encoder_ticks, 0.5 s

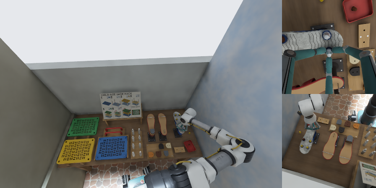R joints 25 91 -50 112 81 -66 -107, 381 -557 952, 0 0 -100, -64 77 1, 17, tips 0 -15 199, 13 7 200, -13 8 199. Torso joints 511. Base. Camera 49 -35 2033, 63 -18 -75, -28 -96 -1
2333,3089,1474,3324,2971,1295,836,17,0,-15,199,13,7,200,-13,8,199,511,0,0,2048

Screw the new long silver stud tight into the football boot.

2330,3092,1473,3327,2967,1303,778,0,0,-5,197,0,0,195,-2,2,195,511,0,0,2048
